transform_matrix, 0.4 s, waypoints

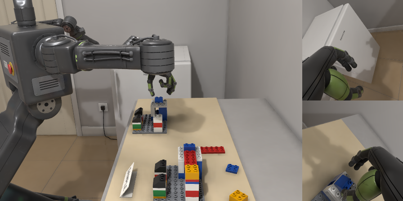R 423 -251 923, 1 0 -100, 92 -38 0, 52, tips 15 13 124, 24 80 126, 6 81 126, -10 41 66, -22 39 59. L 418 302 972, 0 1 -100, -100 -1 0, 42, tips 15 -18 124, 23 -75 125, 6 -75 125, -10 -40 66, -22 -39 59. Base. Camera -263 -1088 1312, 56 74 -36, 78 -62 -5
right matrix: 0.381 0.924 0.006 0.423 0.924 -0.381 0.005 -0.251 0.007 0.004 -1.000 0.923; gripper: 0.052; thumb: 0.015 0.013 0.124; index: 0.024 0.080 0.126; middle: 0.006 0.081 0.126; ring: -0.010 0.041 0.066; little: -0.022 0.039 0.059
left matrix: 0.011 -1.000 0.002 0.418 -1.000 -0.011 0.010 0.302 -0.010 -0.002 -1.000 0.972; gripper: 0.042; thumb: 0.015 -0.018 0.124; index: 0.023 -0.075 0.125; middle: 0.006 -0.075 0.125; ring: -0.010 -0.040 0.066; little: -0.022 -0.039 0.059
base: 0.000 0.000 0.000

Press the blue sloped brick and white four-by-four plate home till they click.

right matrix: 0.656 0.754 0.001 0.409 0.754 -0.656 0.002 -0.241 0.002 -0.001 -1.000 0.906; middle: 0.006 0.080 0.126; little: -0.021 0.039 0.059
left matrix: 0.011 -1.000 0.002 0.418 -1.000 -0.011 0.009 0.302 -0.009 -0.002 -1.000 0.972; thumb: 0.015 -0.019 0.124; middle: 0.006 -0.075 0.124; little: -0.021 -0.039 0.059
base: 0.000 0.000 0.001
